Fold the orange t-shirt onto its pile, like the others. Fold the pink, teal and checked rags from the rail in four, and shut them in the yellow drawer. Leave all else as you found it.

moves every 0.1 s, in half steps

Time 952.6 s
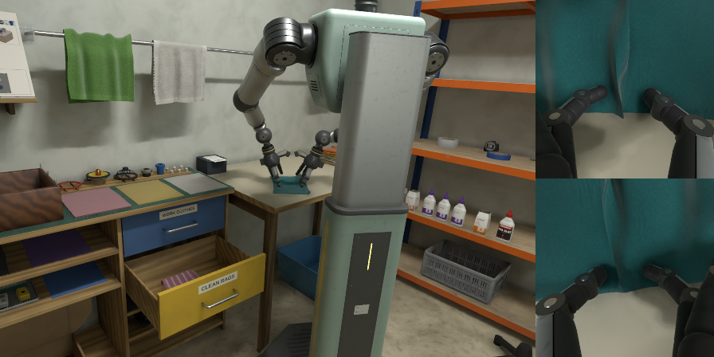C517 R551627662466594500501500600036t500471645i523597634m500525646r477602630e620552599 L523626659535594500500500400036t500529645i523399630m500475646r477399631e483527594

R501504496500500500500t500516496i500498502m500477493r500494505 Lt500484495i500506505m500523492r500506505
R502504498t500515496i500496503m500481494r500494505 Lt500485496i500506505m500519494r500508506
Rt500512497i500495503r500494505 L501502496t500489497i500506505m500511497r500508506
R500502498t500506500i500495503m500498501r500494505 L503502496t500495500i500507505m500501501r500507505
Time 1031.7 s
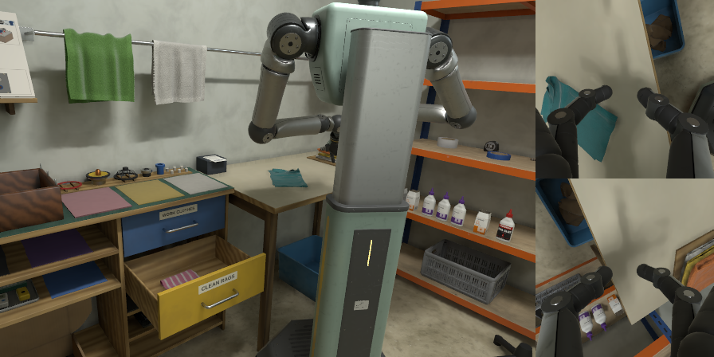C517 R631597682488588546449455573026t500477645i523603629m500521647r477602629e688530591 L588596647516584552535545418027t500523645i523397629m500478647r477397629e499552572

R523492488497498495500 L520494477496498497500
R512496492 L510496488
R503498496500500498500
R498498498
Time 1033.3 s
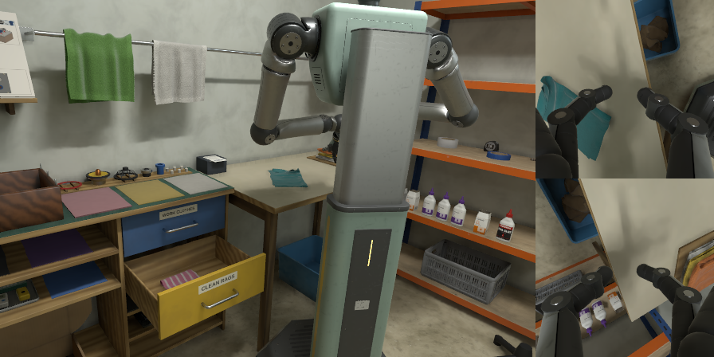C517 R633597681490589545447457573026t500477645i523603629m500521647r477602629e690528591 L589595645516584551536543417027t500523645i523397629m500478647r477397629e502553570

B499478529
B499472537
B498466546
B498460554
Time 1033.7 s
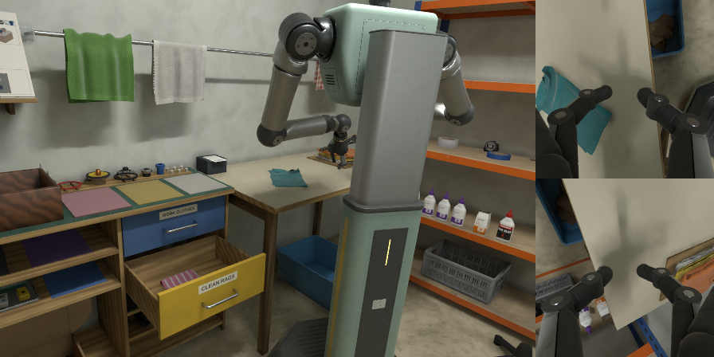C517 R628597688485589544441457568026t500477645i523603629m500521647r477602629e694528605 L588595647511584553544543421027t500523645i523397629m500478647r477397629e509553564

B499454562
B499449569
B499446573
B499444576
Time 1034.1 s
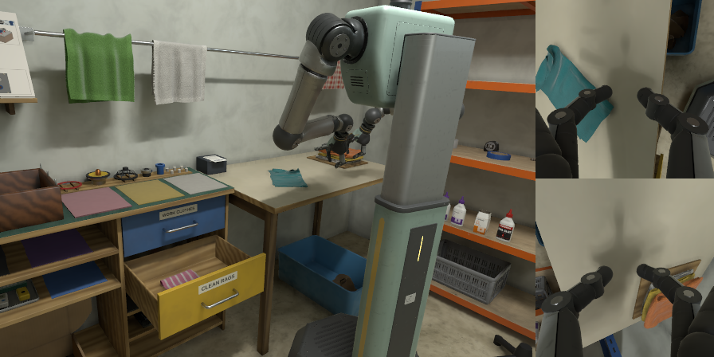C517 R615597700476589540427457553026t500477645i523603629m500521647r477602629e697528632 L584595652499584554560543433027t500523645i523397629m500478647r477397629e524553554

B500442579
B500441581
B500440582
B499442580
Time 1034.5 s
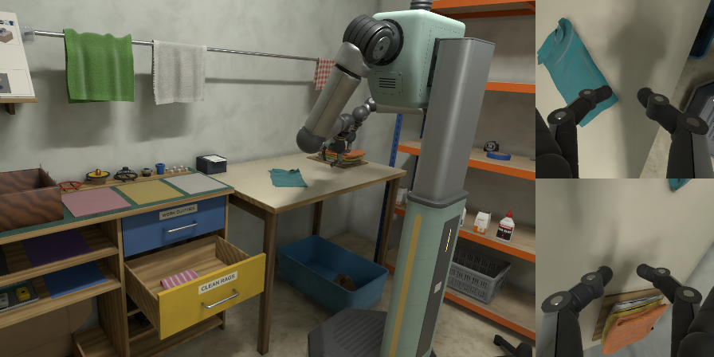C517 R597597710467589533417457534026t500477645i523603629m500521647r477602629e693529663 L579595656486584552574543449027t500523645i523397629m500478647r477397629e544553546

B499443577
B499445573
B499448570
B499454564
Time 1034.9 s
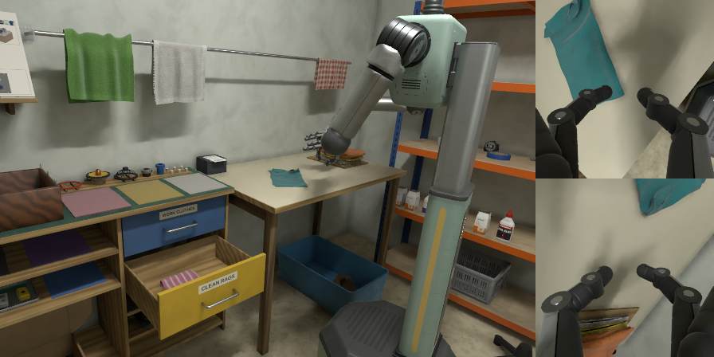C517 R579597715461589525411457514026t500477645i523603629m500521647r477602629e683529691 L574595658475584547584543467027t500523645i523397629m500478647r477397629e564553543

B499459557
B499464548
B499470540
B499477532
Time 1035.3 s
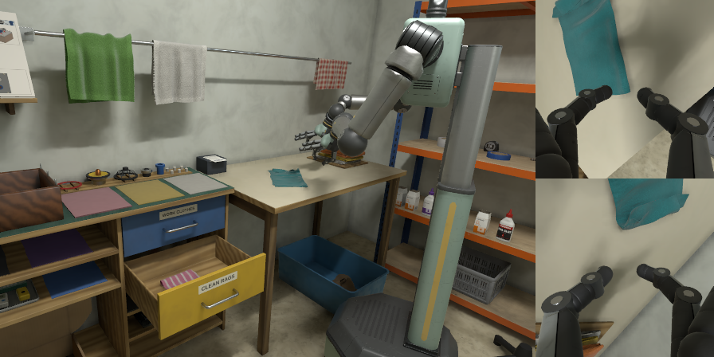C517 R567597716458589519410457502026t500477645i523603629m500521647r477602629e672529708 L570595659469584543588543479027t500523645i523397629m500478647r477397629e578553544

B499484523
B499491512
hold
hold
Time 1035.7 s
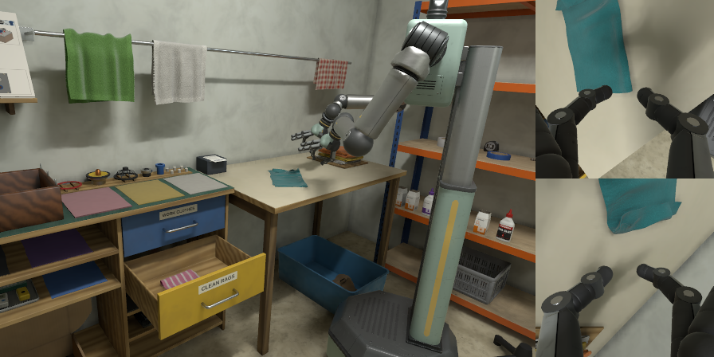C517 R562597716457589516410457497026t500477645i523603629m500521647r477602629e669529713 L568595660466584542589543484027t500523645i523397629m500478647r477397629e582553545

hold
hold
hold
L502500499
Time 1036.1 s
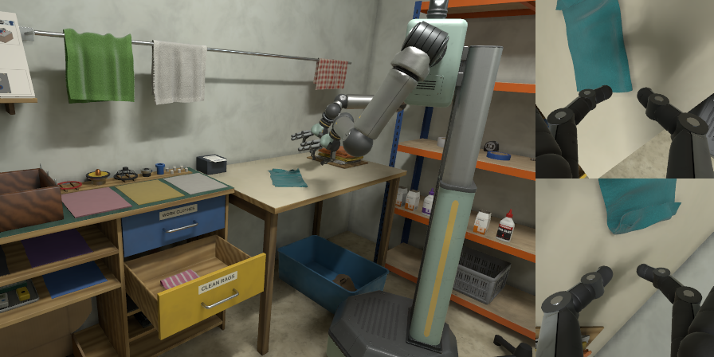C517 R562597716457589517410457497026t500477645i523603629m500521647r477602629e669528713 L568595659466584542589543484027t500523645i523397629m500478647r477397629e582553545

R501506497e497510499 L501506497e501508502
R500518496e497522499 L500518496e501522502
R500526496e497530499 L500526496e501530502
R501520497e498524501 L501520497e501524502
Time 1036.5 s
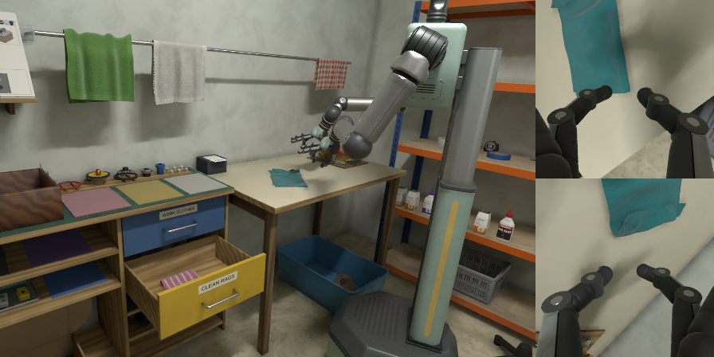C517 R562601716457589516410457497026t500477645i523603629m500521647r477602629e669532713 L568599659466584542589543484027t500523645i523397629m500478647r477397629e582556545

L502508499e502512504
hold
R501496497 L501498497
hold
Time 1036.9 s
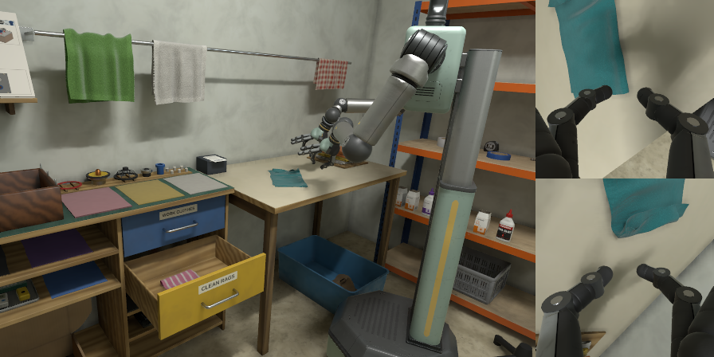C517 R562602716457589516410457497026t500477645i523603629m500521647r477602629e669534713 L568600659466584542589543484027t500523645i523397629m500478647r477397629e582558545

hold
R498504494501500497500 L496506500498500496500
R496510491501500493500 L491514499499500494500
R495516487500500489500 L489520500500500489500
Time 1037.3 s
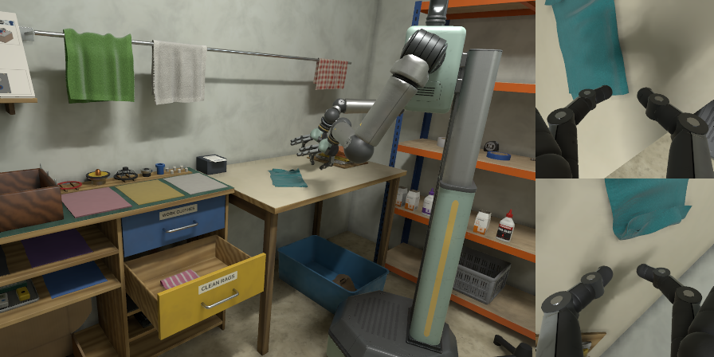C517 R562603715459590517409459497026t500477645i523603629m500521647r477602629e667535712 L567602660468585541590541484027t500523645i523397629m500478647r477397629e584559546

R492520486499500487500 L487524499499500487500
R492524486501500487500 L487528499496502486500
R494524485501500487500 L485526500497502488500
R492522486501500487500 L485524500499500487500
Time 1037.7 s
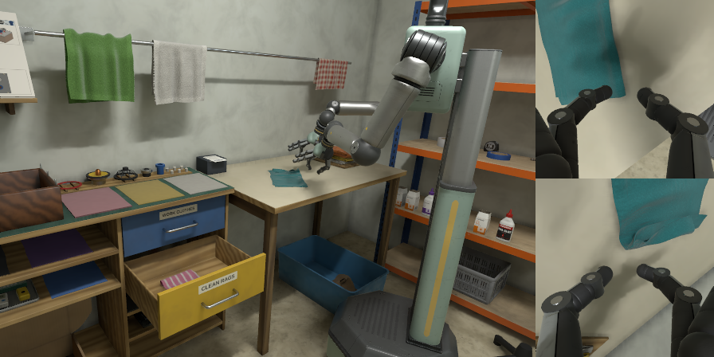C517 R560608713466593517406467497026t500477645i523603629m500521647r477602629e659538709 L564607660476589540593533483027t500523645i523397629m500478647r477397629e591561549

R492524486500500485500t500499500m500501500 L484526498498500486500
R493524488500500485500 L484526498498500486500
R490526487501500487500 L487526499499500487500
R490526487501500487500 L487526499497500488500
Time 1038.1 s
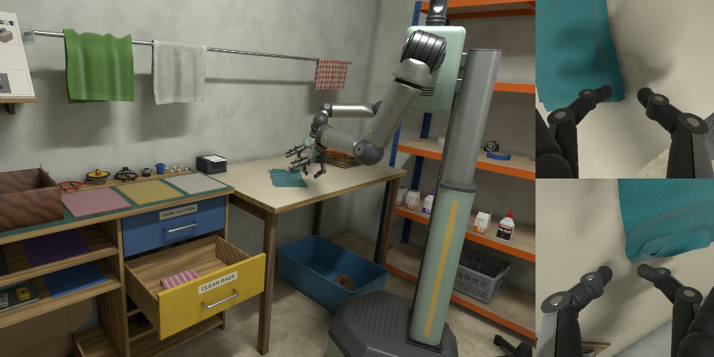C517 R559614711477596517403477497027t500477645i523603629m500522647r477602629e649540706 L561613660486591539596523482027t500523645i523397629m500478647r477397629e595562553

R491526489501500487500 L486526497497500488500
R491526489502500488500 L486526497499500487500
R491526489502500488500 L488526497497500488500
R492524491502500488500 L488522498498500490500
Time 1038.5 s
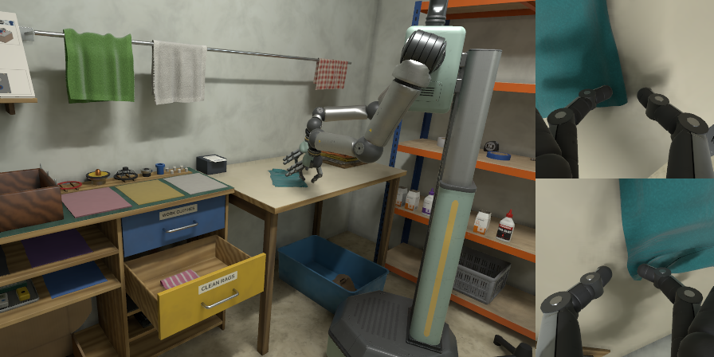C517 R556621709487598517401488496028t500476645i523603629m500522647r477602629e640540702 L558620660496593537598512481027t500523645i523397629m500478647r477397629e595560559

R492522492501500491500 L488520497499500492500
R494518492501500493500 L492516497499500494500
R497512493500500496500 L497510497499500494500
R498504496 L498504496
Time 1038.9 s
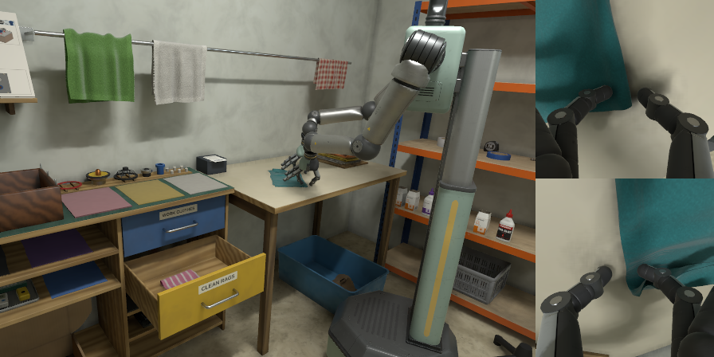C517 R555625708493598518400493496028t500476645i523603629m500522647r477602629e634540699 L556624660500593536598507481027t500523645i523397629m500478647r477397629e594559562

hold
hold
hold
L501500497
L500502500
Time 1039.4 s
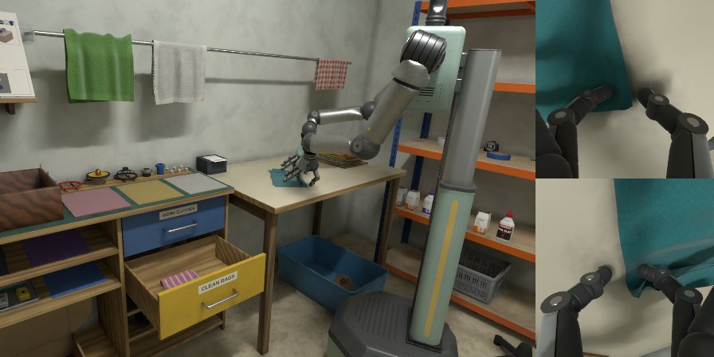C517 R555626708493598518400493497028t500476645i523603629m500522647r477602629e634540699 L556625660501593536598506481027t500523645i523397629m500478647r477397629e594559562

L500504500
L502504499
R501498497 Lt500501500
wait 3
L502504499t500501501
hold
hold
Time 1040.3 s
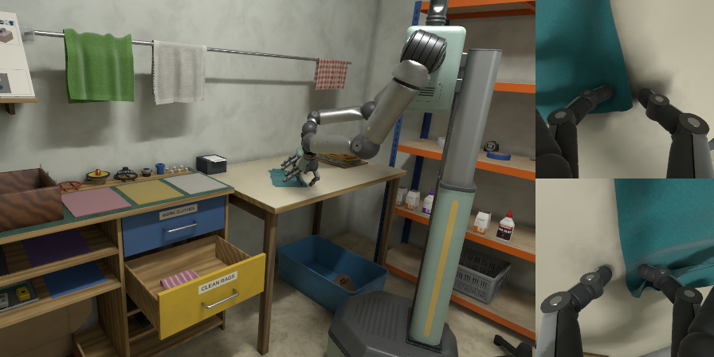C517 R555626708493598518400493497028t500476645i523603629m500522647r477602629e634540698 L556625660502593536598505481027t500523645i523397629m500478647r477397629e594559563

Lt500502502
hold
L501504497
hold
Lt500502501
hold
L502504499
L502504499499500498500
L502504499499500494500
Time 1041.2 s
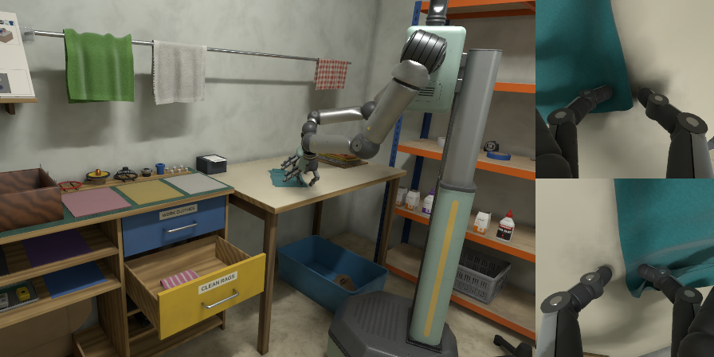C517 R555626708493598518400493497028t500476645i523603629m500522647r477602629e634540698 L555625660503593535598504481027t500523645i523397629m500478647r477397629e594558563

L502504499499498494500
L501502497498498496500t500503500
hold
L503502497500500500500
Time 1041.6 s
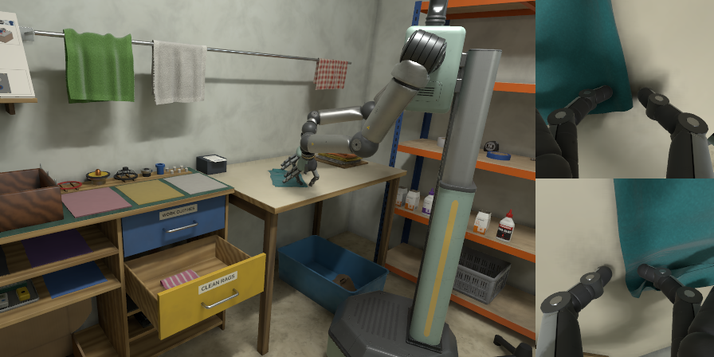C517 R555626708493598518400493497028t500476645i523603629m500522647r477602629e634540699 L555625661506594535598501482028t500524645i523397629m500479647r477397629e593558565

L503504497m500499500
hold
hold
Lm500499500
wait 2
R502500504501500497500 Lt500501501
R501500508 L504504498
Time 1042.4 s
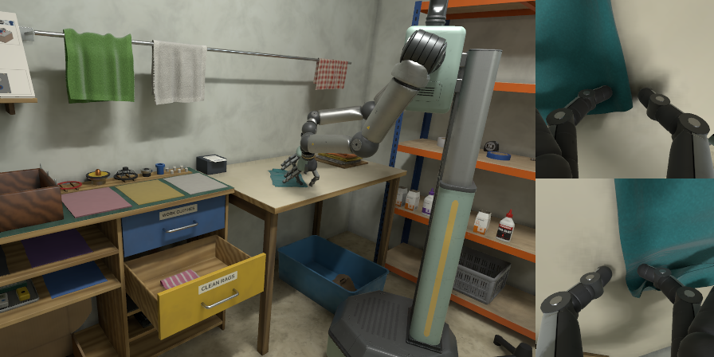C517 R555626708494598518400494497028t500476645i523603629m500522647r477602629e634540698 L555625661506594535598501482029t500524645i523397629m500478646r477397629e593558565

R500500511
R503500512
R503500516
R502498519 Lt500501500
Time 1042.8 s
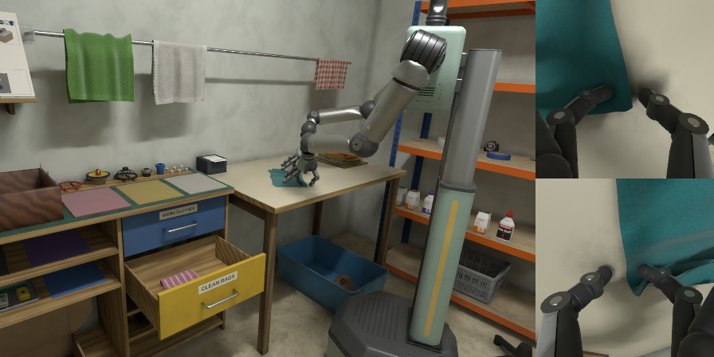C517 R555626711494598518400495497028t500476645i523603629m500522647r477602629e633539699 L556625661506594535598501482029t500524645i523397629m500478646r477397629e593558565

R502498519
R502498521
R500498522 L501504497
R501496523
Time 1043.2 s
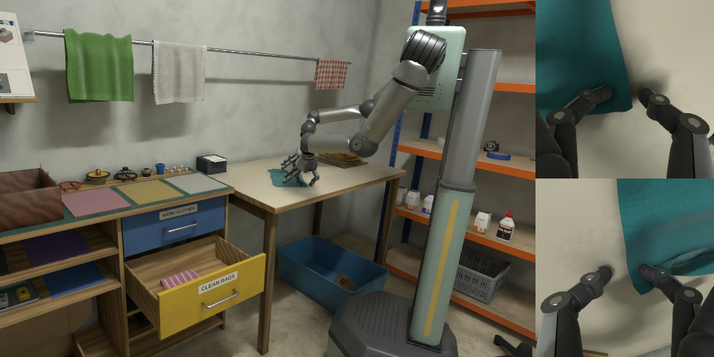C517 R555626716494598518400495496028t500476645i523603629m500522647r477602629e633538701 L555625661506594535598501482029t500524645i523397629m500478646r477397629e593558565

R500496522
R500498522 Lt500500501
R499498518
R502498519
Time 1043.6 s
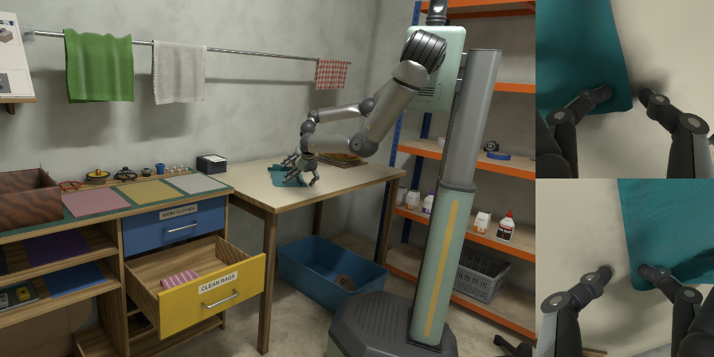C517 R555626721494598518400495497028t500476645i523603629m500522647r477602629e632536702 L555625661506594535598501481029t500524645i523397629m500478646r477397629e593558565

R499498518
R499498518
R498498516
R501498517
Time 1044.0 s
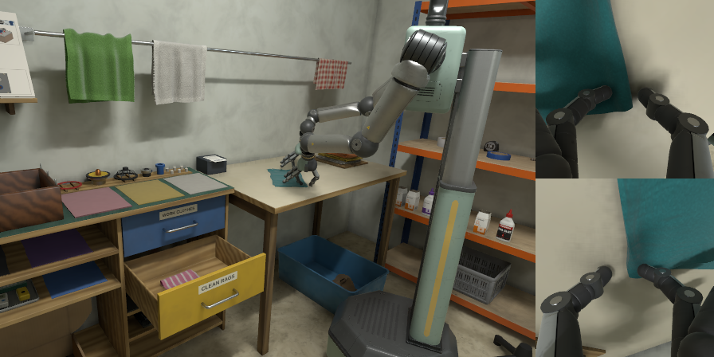C517 R555626726494598518400495497028t500476645i523603629m500522647r477602629e631535702 L555625661506594535598501481029t500524645i523397629m500478646r477397629e593558565

R501498517500500500500 Lm500499501
R501498517
R500498515
R499498513 Lt500499500
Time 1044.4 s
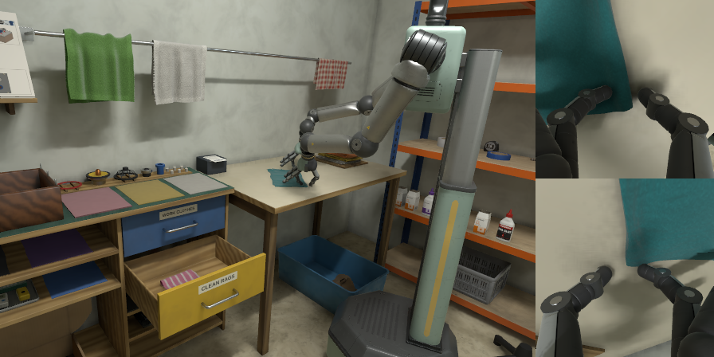C517 R554626730494598518400495497028t500476645i523603629m500522647r477602629e630534703 L555625661506594535598501481029t500524645i523397629m500478647r477397629e593558565

R501498506
hold
hold
R500488500
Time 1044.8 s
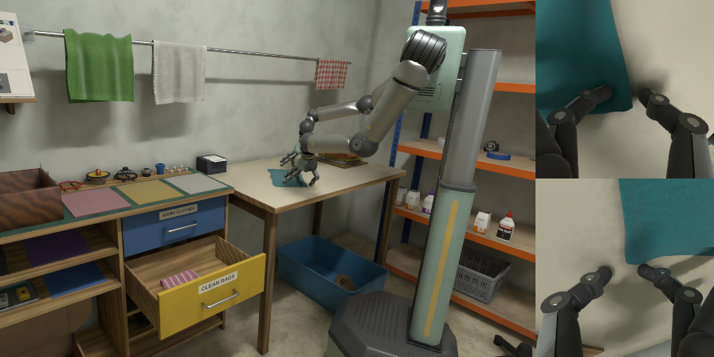C517 R554626731494598518400495497028t500476645i523603629m500522647r477602629e630533703 L555625661506594535598501481028t500524645i523397629m500478647r477397629e593558565

R500478500
R497476499
R497480497
R496484495499500498500
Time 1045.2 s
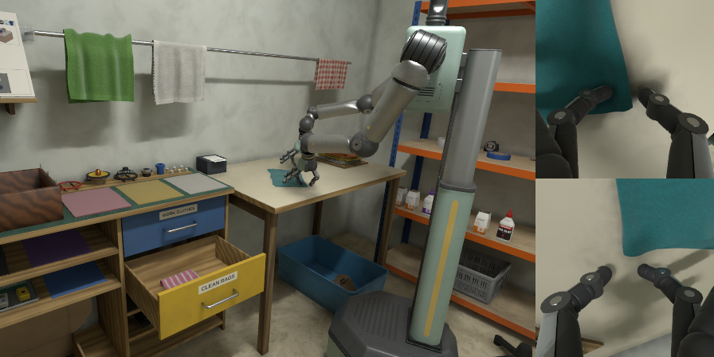C517 R554622731494598518400495497028t500476645i523603629m500522647r477602629e630532704 L555625661506594535598501481028t500524645i523397629m500478647r477397629e593558565

R493488494
R489494489499500498500
R489498483 Lm500499500
R484498478500500496500
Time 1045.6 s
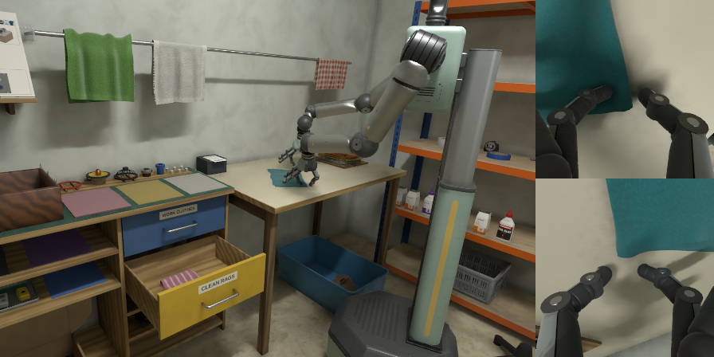C517 R552621729495598517400496497028t500476645i523603629m500522647r477602629e627532703 L555625661506594535598501481028t500524645i523397629m500478647r477397629e593558565

R484498477
R481496476501500497500
R487498479500500496500
R489500483
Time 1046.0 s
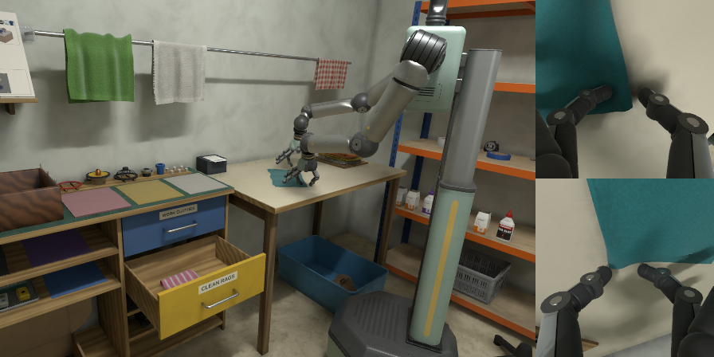C517 R548621725498598518400499497028t500476645i523603629m500522647r477602629e621531699 L555625661506594535598501481028t500524645i523397629m500478647r477397629e593558565

R493504488
R494510492501500497500
R495512493
R497514493 Lt500499499
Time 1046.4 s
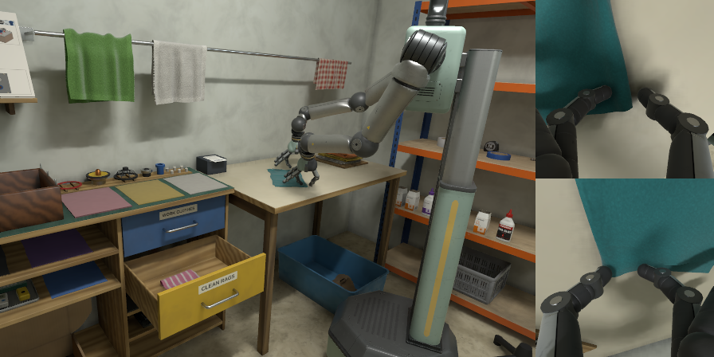C517 R546623724500598518400501497028t500476645i523603629m500522647r477602629e618530697 L556625661506594535598501482028t500524645i523397629m500478647r477397629e593558565

R498516494499500498500
R500510496
hold
L503504497t500499500
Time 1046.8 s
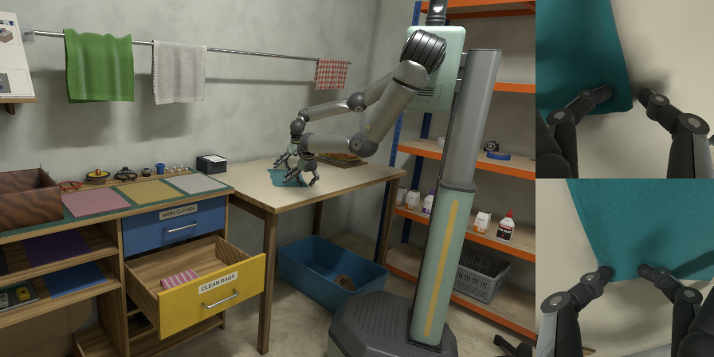C517 R546626723501598517400502497028t500476645i523603629m500522647r477602629e616530695 L555625661506594535598501482028t500523644i523397629m500478646r477397629e593558565

Lm500499501
Lt500499501
R502500499 L501504497499500498500
R502504499 L501506497
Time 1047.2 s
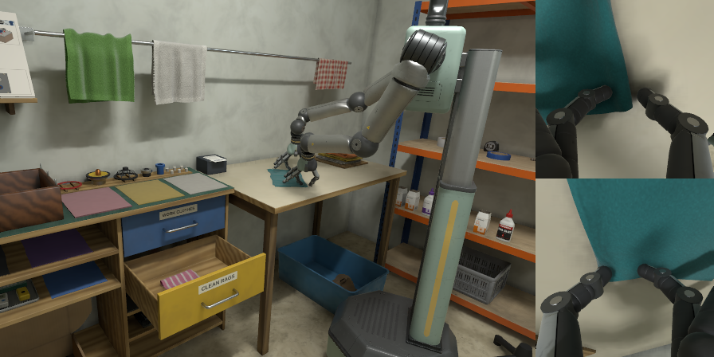C517 R546626723501598518400502497028t500476645i523603629m500522647r477602629e616530695 L555625661506594535598500482027t500523645i523397629m500478647r477397629e593558565

R501504497 L501506497498500496500
R501504497
R500504500
R502504499 Lt500501500
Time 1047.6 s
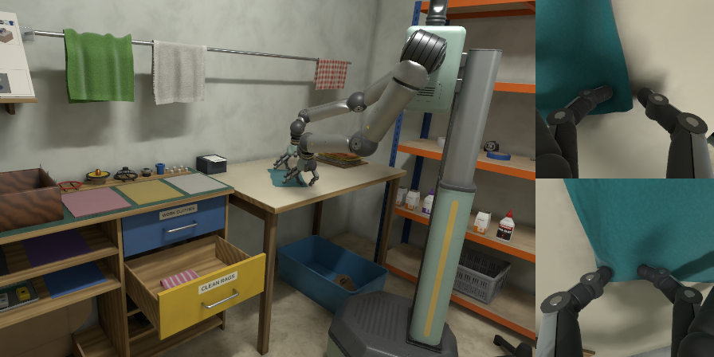C517 R546627723501598518400501497027t500476645i523603629m500521646r477602629e615530695 L555625661507594534598499482027t500523645i523397629m500479646r477397629e593557566

Lt500501500
R504504498
hold
Rm500502501 Lm500498501
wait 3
Rm500501501
R503504497499500498500
Lt500499500m500501500
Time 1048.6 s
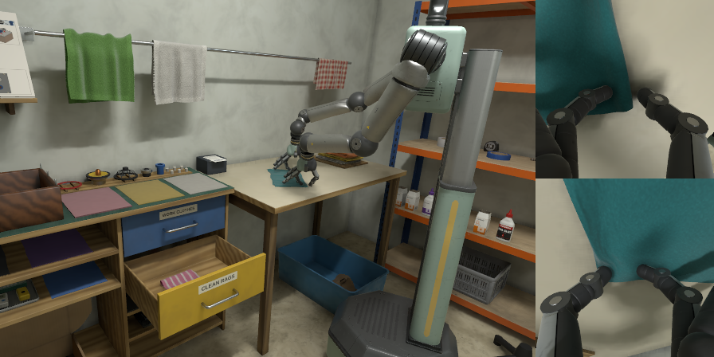C517 R546627723501598518400502497027t500476645i523603629m500521646r477602629e615530695 L555625661507594535598499482027t500523645i523397629m500478646r477397629e593557566

Rt500506499i500498502m500492498r500498502 Lt500494498i500503502m500508498r500502501
Rt500511496i500494505m500484494r500496503 Lt500489496i500506505m500516494r500505504
Rt500515495m500479492r500494505 Lt500485495i500506505m500521492r500506505
Rt500513496i500494505m500483494r500494505 Li500506505m500515494r500506505
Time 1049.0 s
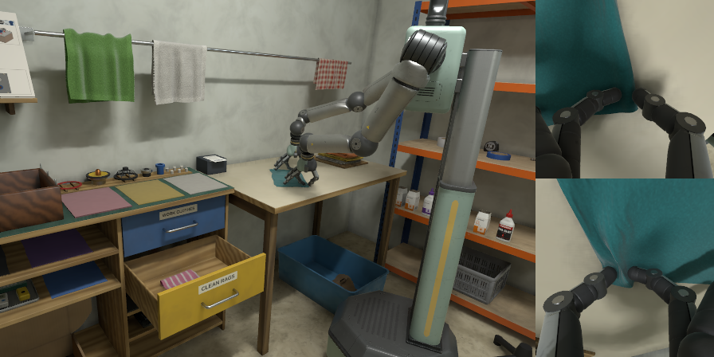C517 R546628724502598517400502497006t500484642i523598633m500507641r477599632e615530694 L556626661508594534598499482006t500515642i523402633m500492642r477401632e593557566

R501502497t500508498i500494505m500493498r500494505 L501502497t500492498i500506505m500507498r500506505
Rt500503500i500494505m500499501r500493505 L501502497t500497500i500507505m500501501r500506505
Rt500501501i500493505m500502502r500493504 L501504497t500499501i500507504m500498503r500507505
R502502499t500500501i500496503m500504503r500493504 Lt500500501i500507504m500496503
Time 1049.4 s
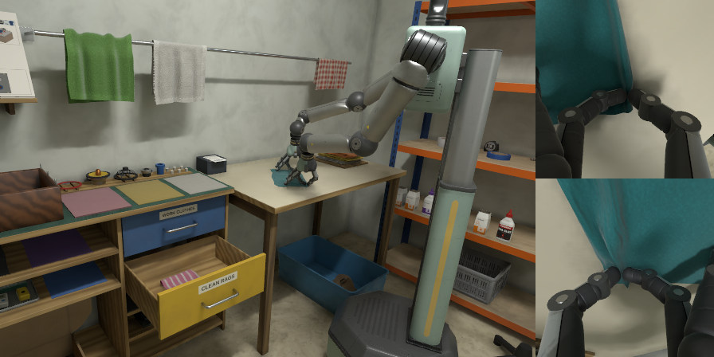C517 R546628723502598517400502497001t500487642i523593638m500505642r477592637e614530694 L556626661507594534598499482000t500512642i523408638m500494642r477405635e593557566

R502504499i500499500m500504503r500494504 L502506499t500501502i500506503m500496503r500504503
Rt500499501i500502498m500504502r500497502 Li500502501m500496502r500503502
Rt500498502i500504497m500504502r500501500 L501506497501500497500i500498499r500501500
Ri500506495m500505502r500504498 Lt500502501i500495497m500496501r500500499
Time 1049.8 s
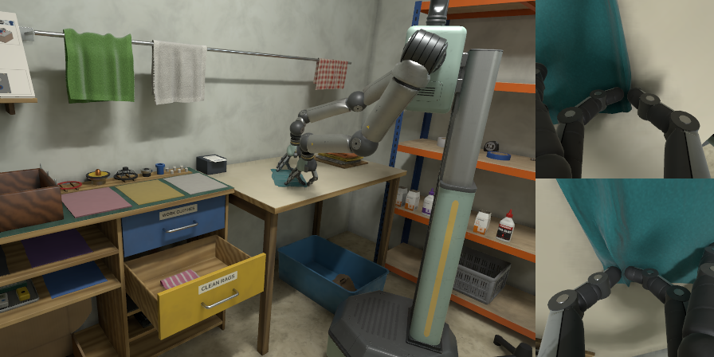C517 R546628723502598517400502497003t500487643i523589640m500507644r477586641e614529694 L555626661507594534598499482003t500512643i523414641m500491644r477406637e593557566

Rt500496502i500506496m500507502r500509494 Lt500504502i500491494m500495502r500496497
R504504498t500495502i500511491m500509503r500512491 Lt500506502i500488492m500493502r500493494
Rt500494502i500511491m500509502r500512491 Lt500507502i500489492m500492502r500493494
R504504498t500493502i500508493m500509502 L504506498t500508502i500492493m500491502
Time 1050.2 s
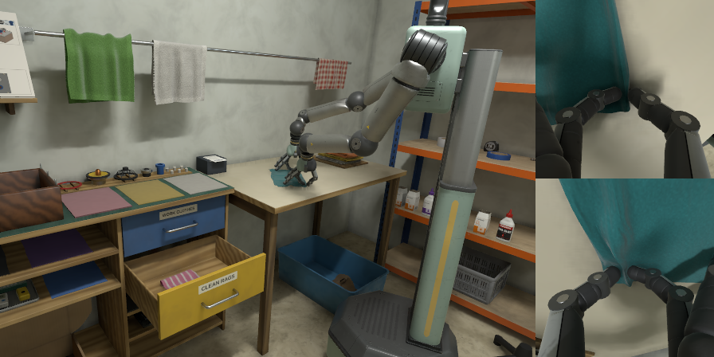C517 R546627723502598517400502497007t500486643i523596635m500511644r477596634e614529694 L555626661508593535598499482006t500513643i523403634m500489645r477401632e593557567

R504504498t500492502i500506494m500510503 Lt500509502m500491502
Rt500492502i500504496m500509503r500501499 Lt500509502i500496496m500491503
Rt500492502i500503498m500510503 L503506497t500509502i500496496m500492503
Rt500499501i500504497m500502501 Lt500502501m500498501
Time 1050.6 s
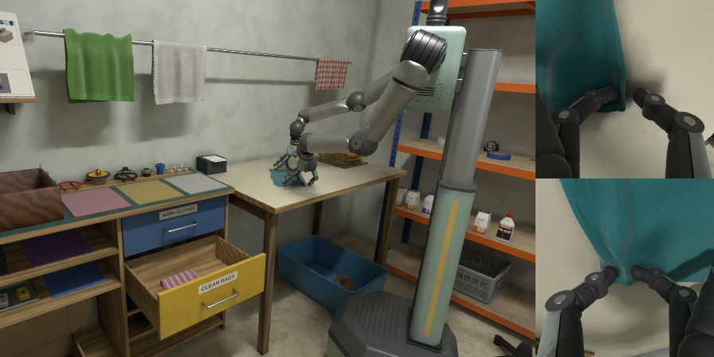C517 R545627723501598517400502497014t500482644i523599632m500514645r477602629e614530694 L555625661508593535598499482017t500519644i523401632m500484645r477398629e593557567

R504504498t500505499i500501499m500493498r500498502 Lt500495499i500498498m500506498r500502502
Rt500511496i500497503m500485494r500494505 Lt500488497i500501501m500514495r500504503
Rt500513495i500493506m500482492 Lt500485495i500504503m500519492r500506505
Rt500511496i500493506m500486494r500494505 L500504496t500489497i500506504m500511496r500506505
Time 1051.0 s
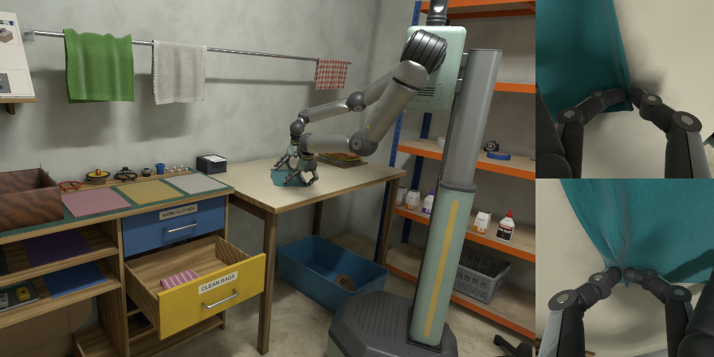C517 R546628724502598517400502497000t500488642i523598634m500506642r477598633e614530694 L556626661508593535598498482000t500512643i523404635m500495642r477401632e593557567

Rt500507498i500493505m500492497r500494505 L500504496t500505502i500495495m500489505r500497498
Rt500504499i500495504m500496499r500494505 Lt500507503i500491493m500487506r500495496
Rt500502500i500495503m500499500r500493505 Lt500508503m500486505r500495496
Rt500501501i500496503m500501502r500496503 Lt500508503m500489504
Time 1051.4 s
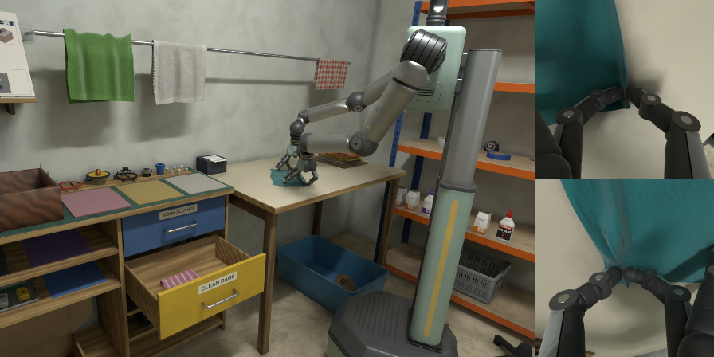C517 R546628724502598517400502497001t500488642i523590639m500506643r477591638e614529694 L556625661508593535598499482009t500515644i523398630m500488645r477399630e593557567

Rt500500501i500498501m500503502r500499500 Lt500507503m500490504
Rt500499501i500500499m500503502r500502498 Lm500491503
Ri500505496r500504497 Lm500491503
Rt500499501i500508494m500503501r500508494 Lm500491503
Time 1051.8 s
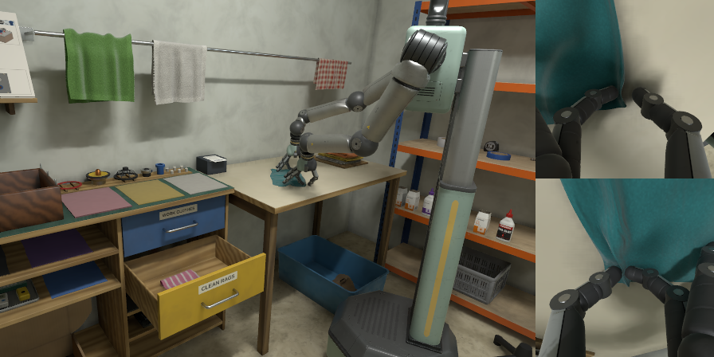C517 R546627723502598517400502497003t500488643i523588641m500508644r477588641e614529694 L556625661508593535598499482015t500517645i523397629m500485646r477398629e593557566

Rt500499501i500509493r500509493 Lt500505501
Ri500509493m500504501r500508494
Rt500498501i500508494m500504502r500507494 Lt500504501
Rt500500501i500508494m500500501r500507495 Lt500501500m500497501
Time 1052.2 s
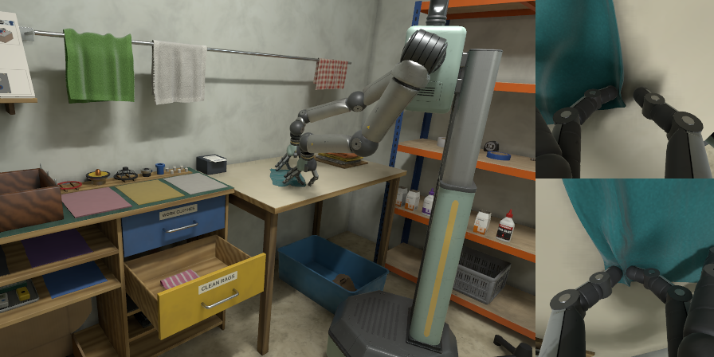C517 R546627723502598517400502497004t500488643i523593637m500509644r477594636e614529694 L556625661508593535598499482017t500519645i523397629m500484647r477398629e593557566

R504502498t500503500i500505496m500495499r500503497 L502508495498500501500t500494498i500502502m500507498r500501501
R504502498501500502500t500508497i500499500m500489495r500500499 L502506495499500503500t500489496i500505505m500514495r500505505
R504500498502500504500t500514494i500496503m500481490r500495503 Lt500484494i500506505m500521491r500506505
R504500498500500504500t500514494i500494505m500481490r500493505 L500502496500500504500i500507505m500515493r500507506
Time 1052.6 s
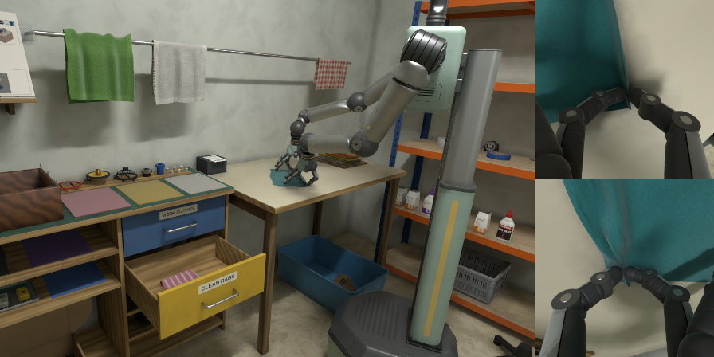C517 R546627724501598518400501497000t500489643i523596635m500507644r477595635e616530695 L556626661507594535598500482000t500512643i523401633m500494643r477402633e593557566

R501500497500500504500i500493505r500493504 L501500497501500506500t500487495i500506505m500516492r500507506
R501500497501500506500r500493504 L501502497i500507505r500505504
Ri500495503r500493504 L501502497502500504500t500487495i500507504r500504503
Ri500495503r500495503 Li500506504m500517491r500503502
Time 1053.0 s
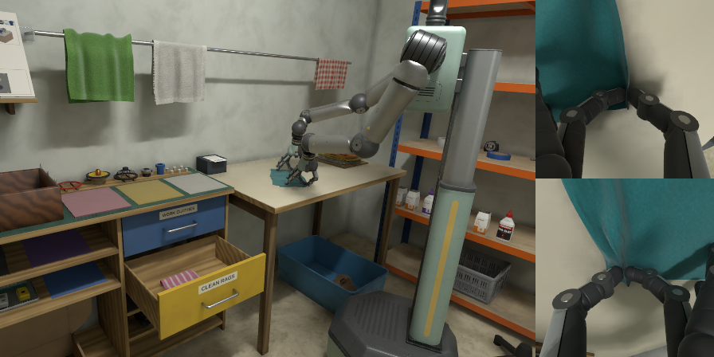C517 R546627723497598518400498496000t500490643i523589639m500507644r477587640e619532696 L556625661504594535598503482000t500511643i523408638m500494643r477408638e594558564

R502502499501500502500i500495503r500495503 L501502497501500502500i500507504
Ri500495503r500495503 Lt500487494i500507504
Rr500495503 L499504498r500501500
R502500499r500495502 Li500504502r500502501
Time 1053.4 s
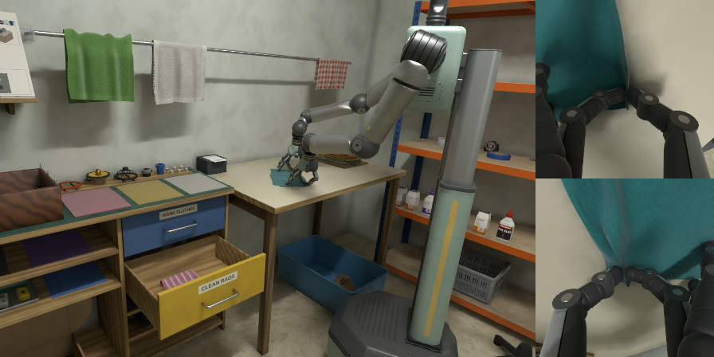C517 R546627723497598518400497496000t500490643i523584643m500507644r477581644e619532697 L556625661503593535598504482000t500511643i523417643m500494643r477411640e594558564

Li500504502r500503502
Lr500505503
Ri500499500 Lr500504502
Li500502501r500502501
Ri500499500 Lr500503501
R502496499499502503500i500497501 L501500497501500502500i500501500r500504502
